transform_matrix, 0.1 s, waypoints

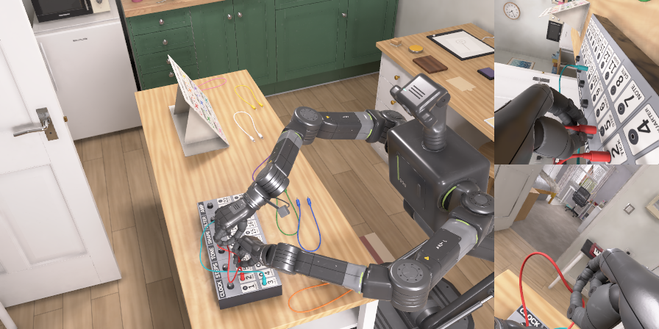R 731 55 218, 34 7 -94, 92 16 34, 0, tips 18 40 107, 19 51 108, 7 45 63, -11 43 56, -22 42 51. L 691 22 94, 59 -22 -78, 6 97 -23, 0, tips 14 -38 124, 24 -57 126, 7 -47 124, -10 -43 56, -22 -42 51. Base. Camera 887 928 1213, -20 -75 -63, -95 31 -6
right matrix: -0.175 0.925 0.338 0.731 0.985 0.162 0.066 0.055 0.006 0.344 -0.939 0.218; gripper: 0.000; thumb: 0.018 0.040 0.107; index: 0.019 0.051 0.108; middle: 0.007 0.045 0.063; ring: -0.011 0.043 0.056; little: -0.022 0.042 0.051
left matrix: -0.807 0.058 0.588 0.691 -0.093 0.970 -0.224 0.022 -0.583 -0.235 -0.777 0.094; gripper: 0.000; thumb: 0.014 -0.038 0.124; index: 0.024 -0.057 0.126; middle: 0.007 -0.047 0.124; ring: -0.010 -0.043 0.056; little: -0.022 -0.042 0.051
base: 0.000 0.000 0.000

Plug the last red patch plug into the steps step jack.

right matrix: -0.176 0.925 0.337 0.731 0.984 0.163 0.066 0.054 0.006 0.343 -0.939 0.209; thumb: 0.021 0.061 0.092; index: 0.024 0.031 0.092
left matrix: -0.806 0.058 0.589 0.692 -0.093 0.970 -0.223 0.023 -0.584 -0.235 -0.777 0.086; thumb: 0.016 -0.051 0.119; index: 0.022 -0.048 0.123; middle: 0.006 -0.044 0.122; ring: -0.010 -0.042 0.056; little: -0.021 -0.041 0.051
